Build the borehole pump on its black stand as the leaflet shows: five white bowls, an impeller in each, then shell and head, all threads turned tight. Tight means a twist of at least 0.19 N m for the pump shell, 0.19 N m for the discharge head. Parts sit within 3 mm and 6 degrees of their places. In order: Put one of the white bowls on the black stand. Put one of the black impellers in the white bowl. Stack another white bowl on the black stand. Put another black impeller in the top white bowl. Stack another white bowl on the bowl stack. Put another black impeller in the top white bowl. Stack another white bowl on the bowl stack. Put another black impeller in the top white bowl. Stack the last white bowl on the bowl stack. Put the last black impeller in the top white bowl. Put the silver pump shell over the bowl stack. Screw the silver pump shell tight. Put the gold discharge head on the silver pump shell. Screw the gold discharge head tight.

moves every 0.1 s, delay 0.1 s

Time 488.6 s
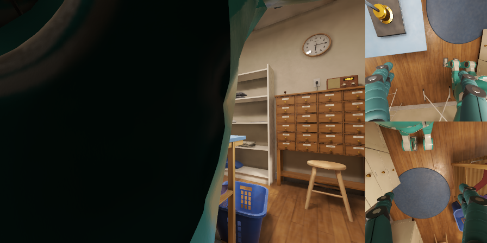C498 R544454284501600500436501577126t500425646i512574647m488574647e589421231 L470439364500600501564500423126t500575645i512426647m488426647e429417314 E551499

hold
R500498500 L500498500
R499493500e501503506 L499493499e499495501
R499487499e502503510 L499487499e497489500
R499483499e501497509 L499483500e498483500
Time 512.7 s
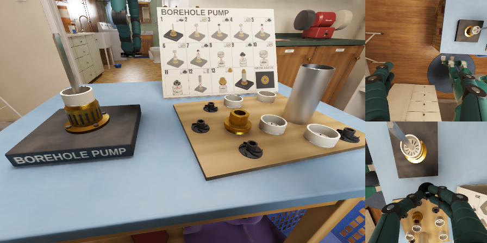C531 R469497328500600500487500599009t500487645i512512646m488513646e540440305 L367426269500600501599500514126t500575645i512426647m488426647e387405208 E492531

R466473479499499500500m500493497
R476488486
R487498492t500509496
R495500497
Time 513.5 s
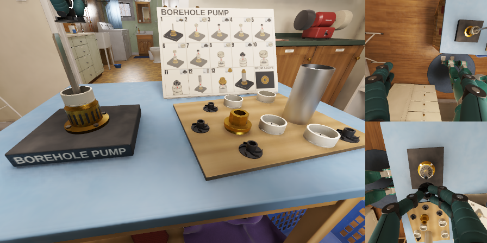C531 R457490321500600500486500599008t500487645i512511646m488513646e529438300 L367426269500600501599500514126t500575645i512426647m488426647e387405208 E492531

R488503498502507501500e491497495
R484504496502509502500
R486505496501508501500
R491505497501505501500
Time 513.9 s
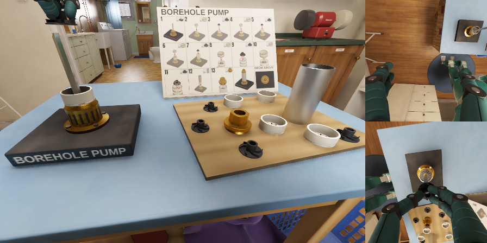C531 R452491320498600502497498600008t500487645i512511646m488513646e524437298 L367426269500600501599500514126t500575645i512426647m488426647e387405208 E492531

R496505499
R500506500
R500508500
R500512500
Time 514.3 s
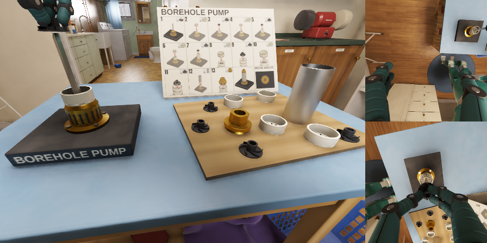C531 R451494319498600503500497600008t500487645i512511646m488513646e524439298 L367426269500600501599500514126t500575645i512426647m488426647e387405208 E492531

R500518500
R500525500
R500532499
R500535499
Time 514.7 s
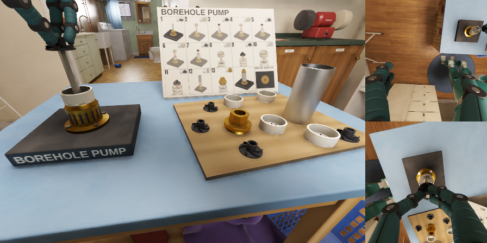C531 R451503320498600503500497600008t500487645i512511646m488513646e524445300 L367426269500600501599500514126t500575645i512426647m488426647e387405208 E492531

R500535499e498515502
R500529499
R500519499
R501510499
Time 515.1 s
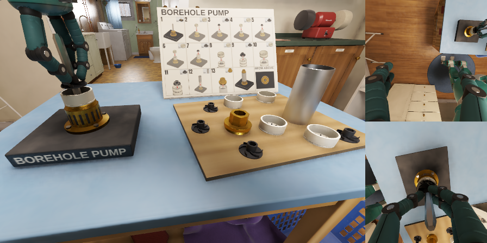C531 R451517320498600503500497600008t500487645i512512646m488513646e524451300 L367426269500600501599500514126t500575645i512426647m488426647e387405207 E492531

R500504499
hold
hold
hold
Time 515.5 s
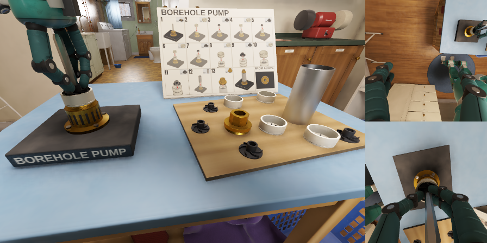C531 R451519320498600503500497600009t500487645i512512647m488514647e524452301 L367426269500600501599500514126t500575645i512426647m488426647e387405207 E492531

Rt500504499i500496499m500496499
Rt500501500i500499500m500499500
Rt500498500i500502500m500501500
Rt500497500i500503500m500503500
Rt500496500i500503500m500503500
Rt500497500
Ri500502500m500502500
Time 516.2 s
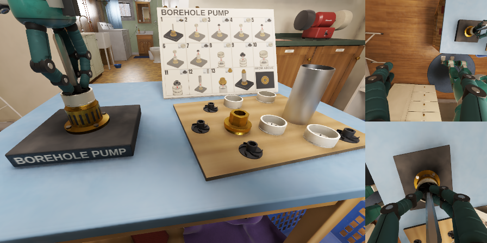C531 R451519319498600503499497600016t500484645i512516647m488517647e524451301 L367426269500600501599500514126t500575645i512426647m488426647e387405207 E492531

hold
R501494501t500493500i500508500m500507500
R501485501t500484501i500516500m500515500
R504473502t500476501i500524500m500523500
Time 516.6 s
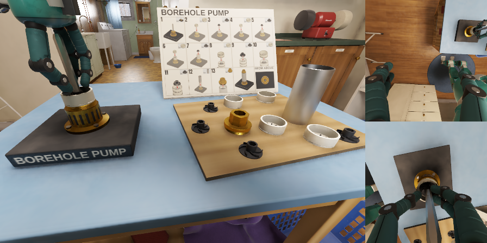C531 R451516319498600503499497600029t500477645i512522647m488523647e524450301 L367426269500600501599500514126t500575645i512426647m488426647e387405207 E492531

R511460505t500480500
R524461511
R540474517499500499500e535483510
R550492521e544491512
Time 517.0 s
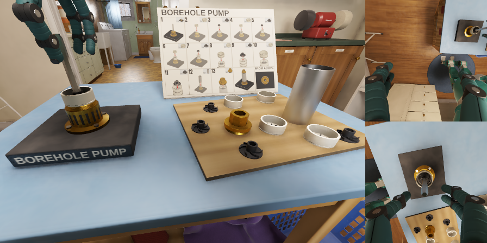C531 R459502323498600503499497600066t500458645i512540647m488541647e535442303 L367426269500600501599500514126t500575645i512426647m488426647e387405208 E492531

R553506522e548501512
R553516522e548505509
R551520522
R551520521499500499500
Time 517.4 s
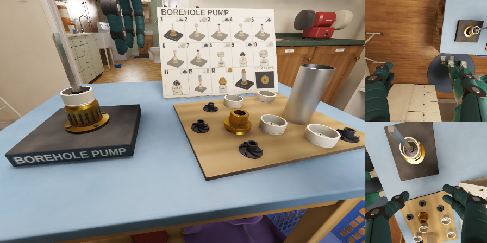C531 R485506334498600502499498600067t500457645i512541647m488542647e556443307 L367426269500600501599500514126t500575645i512426647m488426647e387405207 E492531

R552521521
R552520522
R551521522e535508497
R551521521
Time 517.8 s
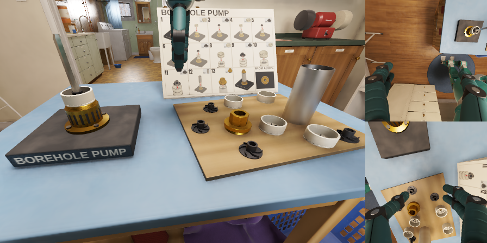C531 R505514342499600501500499600067t500457645i512541647m488542647e573448307 L367426269500600501599500514126t500575645i512426647m488426647e387405207 E492531

R551520521
R550520521500500499500
R549519521
R541516517
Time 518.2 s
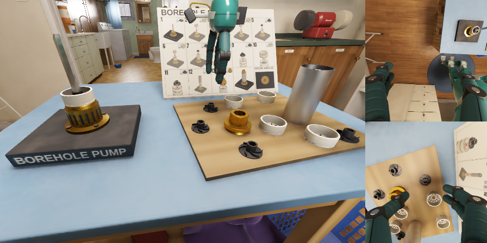C531 R527523351500600501499499600067t500457645i512541647m488542647e586453304 L367426269500600501599500514126t500575645i512426647m488426647e387405207 E492531

R529511512e512503496
R517506507500501499500
R506502503
R501501501500500500500
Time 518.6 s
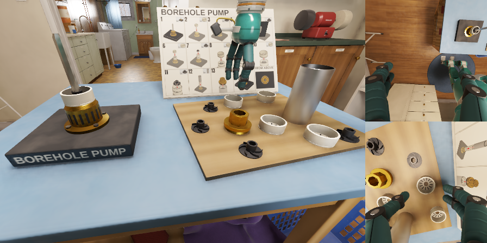C531 R539527356500600500500500600067t500457645i512541647m488542647e590454303 L367426269500600501599500514126t500575645i512426647m488426647e387405207 E492531

hold
hold
R499505499t500501500i500499500m500499500
R499512498t500505500i500496500m500496500
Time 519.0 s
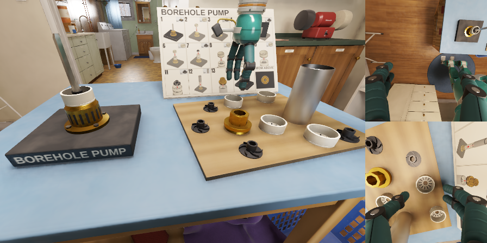C531 R539528356500600500500500600067t500457645i512541647m488542647e590455303 L367426269500600501599500514126t500575645i512426647m488426647e387405208 E492531

R499521498t500504500i500497500m500497500
R499527499
R499523499t500507499i500494499m500494499
R499516499t500502500i500499500m500499500
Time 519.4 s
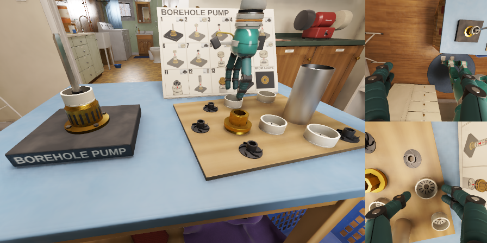C531 R538537355500600500500500600061t500461645i512539647m488539647e589460304 L367426269500600501599500514126t500575645i512426647m488426647e387405208 E492531

R500508500500500500500t500505500i500496500m500496500
Rt500504500i500494500m500494500
Rt500504500i500490500m500489500
Rt500504500i500495500m500495500
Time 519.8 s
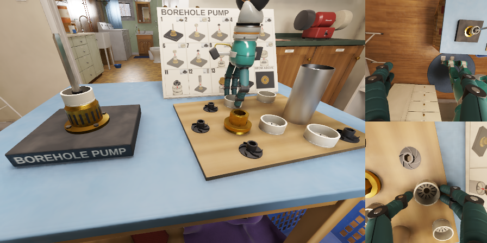C531 R538540356500600500500500600050t500466645i512533647m488534646e588461304 L367426269500600501599500514126t500575645i512426647m488426647e387405207 E492531

Rt500499500i500501500m500495500
Rt500504500i500499500m500499500
Rt500509499i500495499m500496499
Rt500513497i500491498m500493498
hold
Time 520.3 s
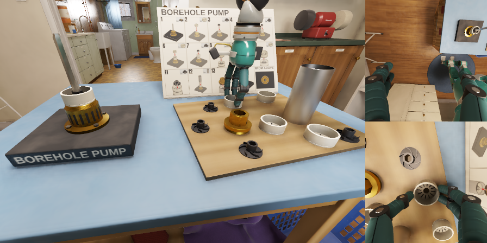C531 R538540355500600500500500600046t500468645i512531647m488531647e588461304 L367426269500600501599500514126t500575645i512426647m488426647e387405208 E492531

Rt500511497i500490498m500490498
hold
hold
R497491499t500511498
R491480496
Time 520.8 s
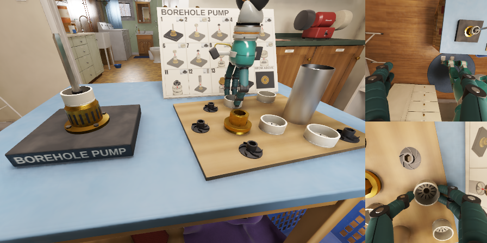C531 R538539355500600500500500600045t500468645i512531647m488530646e588460304 L367426269500600501599500514126t500575645i512426647m488426647e387405208 E492531

R478472491e493482502
R466468485500499500500e486480504
R457467481499498500500e480483505
R452469480499498500500e474485506
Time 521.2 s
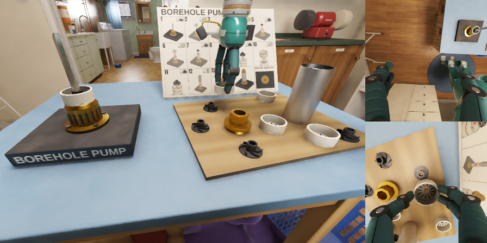C531 R524525349500600500498500600045t500468645i512531647m488530646e583453306 L367426269500600501599500514126t500575645i512426647m488426647e387405207 E492531

R451472479500498500500e471486506
R450472479500498500500e468487505
R450472479500498500500e465487504
R450473479499497500500e463488502
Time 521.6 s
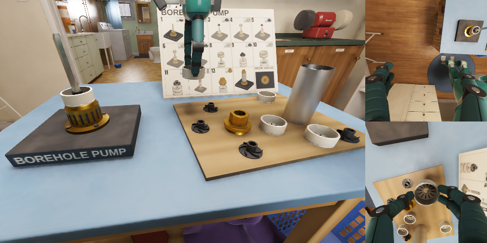C531 R499511339500600500495500600045t500468645i512531647m488530646e569446308 L367426269500600500599500514126t500575645i512426647m488426647e387405208 E492531

R450473479499497500500e460488500
R450472479500497500500e459486497
R451474479500498500500e457488495
R451473479500498501500e456486492
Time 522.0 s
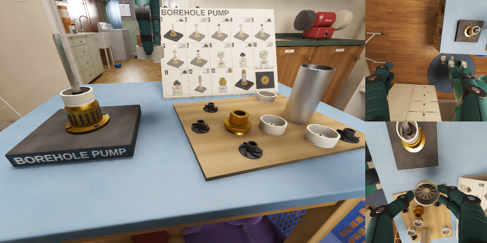C531 R480501331500600500491500600045t500468645i512531647m488530646e550441307 L367426269500600501599500514126t500575645i512426647m488426647e387405207 E492531

R452473479500498501500
R456476481500497500500
R466482486
R477488490500498500500
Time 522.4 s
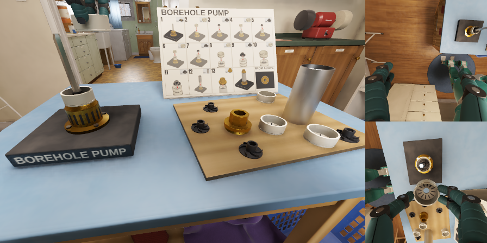C531 R461490322500600500488500599045t500468645i512531647m488530646e533437301 L367426269500600501599500514126t500575645i512426647m488426647e387405208 E492531

R489494495
hold
hold
hold
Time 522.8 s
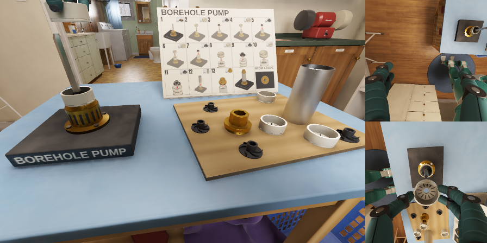C531 R458489321500600500487500599045t500468645i512531647m488530646e529436300 L367426269500600501599500514126t500575645i512426647m488426647e387405207 E492531

hold
R491502499
R483504498
R483505497501500500500
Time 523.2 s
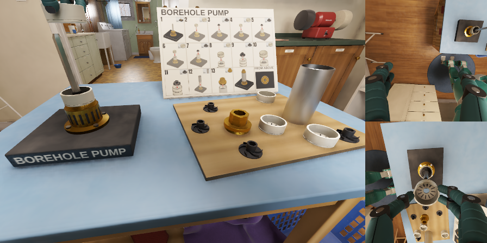C531 R454490321500600499487501599045t500468645i512531647m488530646e525437298 L367426269500600501599500514126t500575645i512426647m488426647e387405207 E492531

R487506498501500501500
R493506500
R498506500
R500507500
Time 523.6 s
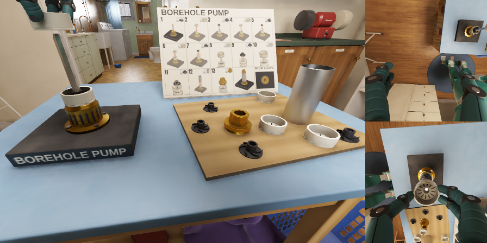C531 R451492320499600500487500599045t500468645i512531647m488530646e522439297 L367426269500600501599500514126t500575645i512426647m488426647e387405207 E492531

R500509500
R500514500
R500520500
R501527500e501511504
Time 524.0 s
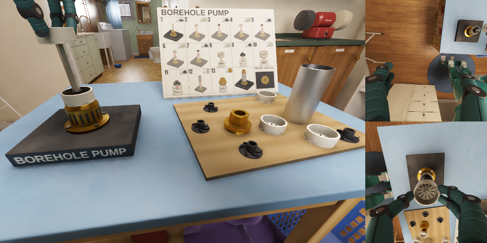C531 R451499320499600500487500599045t500468645i512531647m488530646e523442299 L367426269500600501599500514126t500575645i512426647m488426647e387405207 E492531

R501532500e501514504
R500533499e500515503
R500531499
R500523499
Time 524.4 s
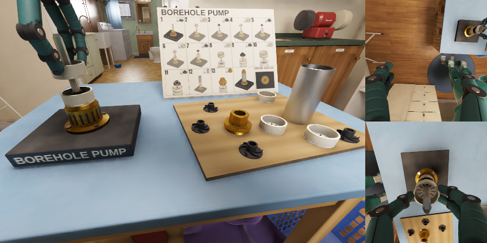C531 R451513320500600500487500599045t500468645i512531647m488530646e523449300 L367426269500600501599500514126t500575645i512426647m488426647e387405207 E492531

R500514500
R500506500
hold
hold
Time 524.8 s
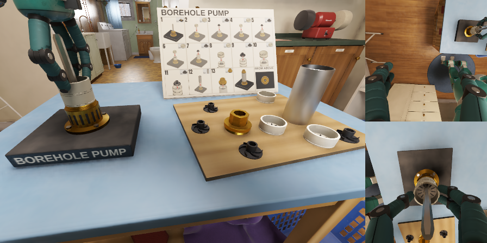C531 R451517320499600500487500599048t500466645i512532647m488532647e523451300 L367426269500600501599500514126t500575645i512426647m488426647e387405207 E492531

Rt500506499i500495499m500496499
Rt500499500i500499500m500499500
Rt500498500i500502500m500502500
Rt500497500i500503500m500503500
Rt500497500i500504500m500504500
Rt500495500i500505500m500505500
Rt500496500
Rm500503500
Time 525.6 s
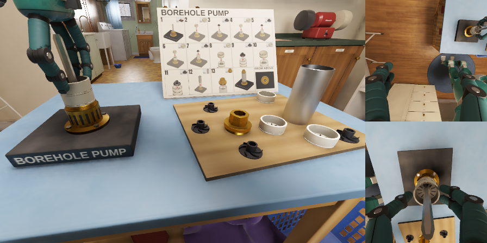C531 R451517320499600500487500599056t500462645i512536647m488536647e523451300 L367426269500600501599500514126t500575645i512426647m488426647e387405207 E492531

hold
hold
R500494500
R500484500
R508473500500501500500
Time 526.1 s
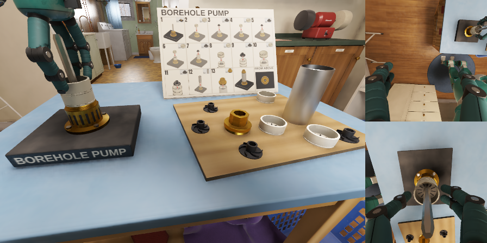C531 R451515320499600500487499599058t500462645i512537647m488537647e523449300 L367426269500600501599500514126t500575645i512426647m488426647e387405207 E492531

R520464501500504500500
R536471503500507500500e537477511
R550494504499509499500e550488514
R557515504499510499500e556500514
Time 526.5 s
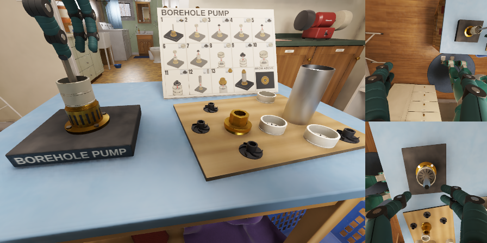C531 R463503321499600501494499600058t500461645i512537647m488537647e539441305 L367426269500600501599500514126t500575645i512426647m488426647e387405208 E492531

R557527504499510500500e556507511
R555531503499510500500e553510507
R554532503499511499500e550511503
R553532503499511499500e548510499
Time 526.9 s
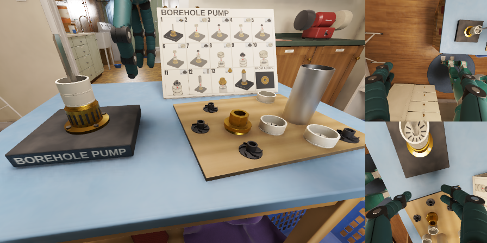C531 R488514323499600500510500599058t500461645i512537647m488537647e563445308 L367426269500600501599500514126t500575645i512426647m488426647e387405208 E492531

R551530503500510500500
R544526502500509500500t500508500i500492500m500492500
R532519501499508499500t500512500i500488500m500488500
R518510502500506499500t500512500i500488500m500488500
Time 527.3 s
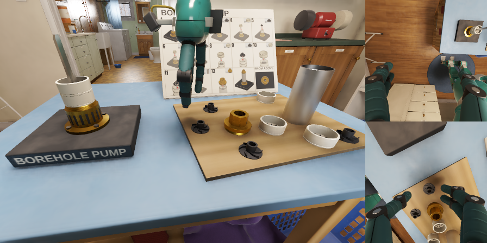C531 R508527324500600500525500597053t500465646i512534647m488534647e579450306 L367426269500600501599500514126t500575645i512426647m488426647e387405207 E492531

Rt500502500i500499500m500499500
R501500500500500500500t500505499i500496499m500496499
Rt500503500i500496500m500497500
R500500500i500497500m500497500
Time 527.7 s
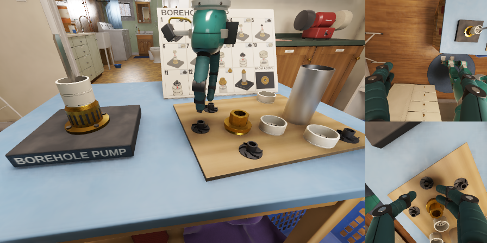C531 R512528324500600500528500596035t500474645i512526646m488526646e581450306 L367426269500600501599500514126t500575645i512426647m488426647e387405207 E492531

Rt500506499i500495499m500495499
Rt500500501i500499500m500500501
R500502500500499500500t500503499i500497499m500497499
R500507500500495500500t500502501i500497501m500497501
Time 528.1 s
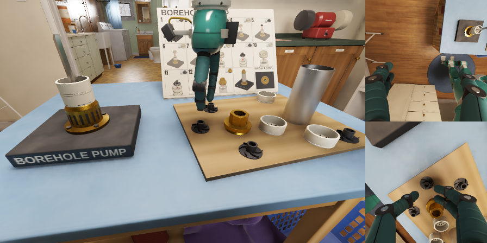C531 R512529324500600500528500596029t500477645i512523646m488523646e581450306 L367426269500600501599500514126t500575645i512426647m488426647e387405207 E492531

R500514500500491500500t500503499i500498500m500498499
R499523500500490500500t500500501i500501500m500500501
R499527499500491500500t500502500i500499500m500499500
R500522499t500505498i500496499m500496499
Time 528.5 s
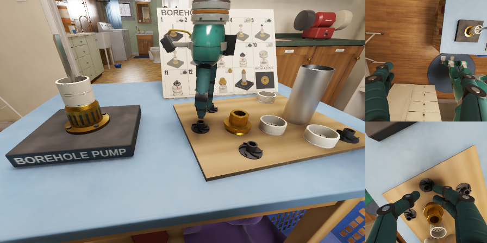C531 R511536324500600500516500599026t500479645i512521646m488522646e580456307 L367426269500600501599500514126t500575645i512426647m488426647e387405207 E492531

R500513500t500505500i500496500m500495500e498504501
R500506500t500504500i500490500m500490500
Rt500502501i500497501m500497501
R500500500t500504500i500496500m500495500
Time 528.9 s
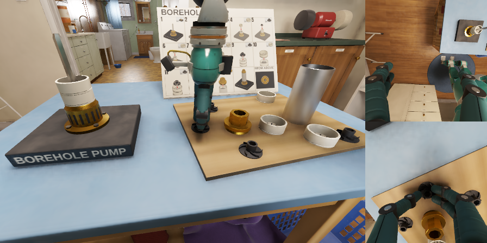C531 R511541324500600500513500599014t500484645i512515646m488514647e579457307 L367426269500600501599500514126t500575645i512426647m488426647e387405207 E492531

Rt500500501i500499500m500499500
Rt500504499i500496499m500496499
Rt500507497i500493498m500494498
Rt500510495i500492497m500492497
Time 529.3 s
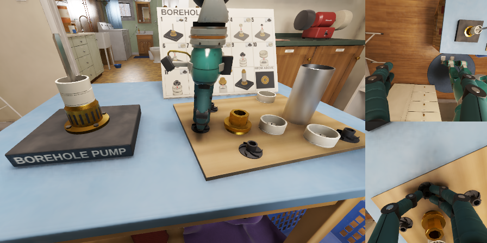C531 R511541324500600500514500599011t500485645i512514646m488513646e579457307 L367426269500600501599500514126t500575645i512426647m488426647e387405207 E492531

Rt500509496
Rt500509496i500491497
Rt500506498i500493498m500496499
Ri500494498
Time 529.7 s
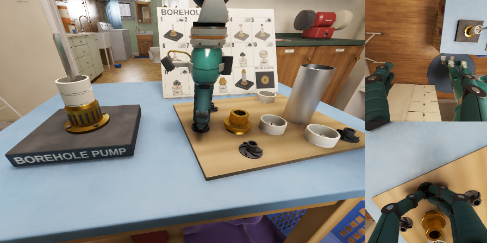C531 R511541324500600500514500599008t500487644i512513646m488511646e579457307 L367426269500600501599500514126t500575645i512426647m488426647e387405207 E492531

hold
R499497500t500506498
R497489500m500497499
R491479500500499500500
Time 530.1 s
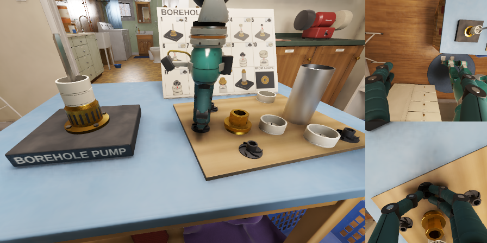C531 R511540324500600500514500599009t500486645i512513646m488511646e579456307 L367426269500600501599500514126t500575645i512426647m488426647e387405207 E492531

R479468499500497500500
R467461499500496500500
R459459499500495500500
R455460498500494500500e459481502
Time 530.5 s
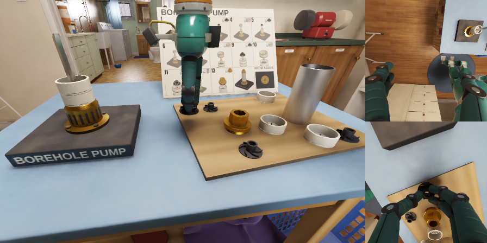C531 R500525323500600500509500600009t500486645i512513646m488511646e569449308 L367426269500600501599500514126t500575645i512426647m488426647e387405207 E492531

R454461498500494500500e457479499
R453461498500494500500
R453462498500493500500
R454463498500493500500
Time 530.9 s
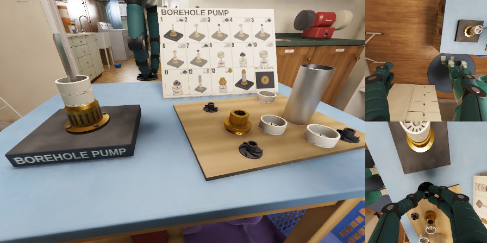C531 R479508322500600500499500600009t500486645i512513646m488511646e550441307 L367426269500600501599500514126t500575645i512426647m488426647e387405207 E492531

R455464498500493500500
R459468498501494500500
R470476498501495500500
R482485499500496500500
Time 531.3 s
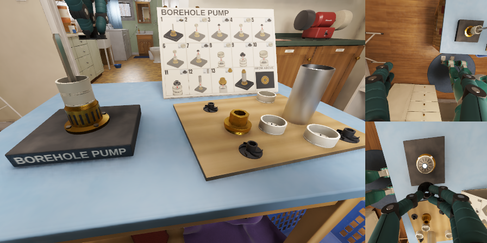C531 R461493321500600500489500599009t500486645i512513646m488511646e531437301 L367426269500600501599500514126t500575645i512426647m488426647e387405207 E492531

R492494500500498501500
hold
hold
hold
